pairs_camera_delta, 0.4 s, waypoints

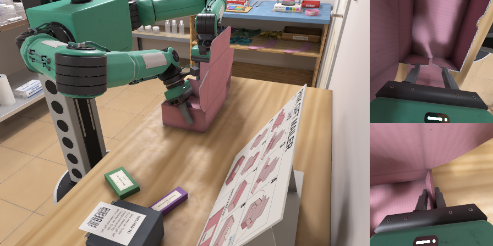R 21 -14 989, 41 89 21, -38 38 -85, 20. L 84 -176 1159, 3 84 54, -92 -19 34, 58. Base. Camera 567, -3 -84 -54

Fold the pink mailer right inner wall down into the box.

R: position x=+1 y=+0 z=+2 rotation rx=-0.9 ry=+0.3 rz=+0.4 grip=-6 | L: position x=+0 y=+4 z=+3 rotation rx=+0.2 ry=-0.1 rz=+0.3 | base forward=+0 left=+0 turn_left=+0.0
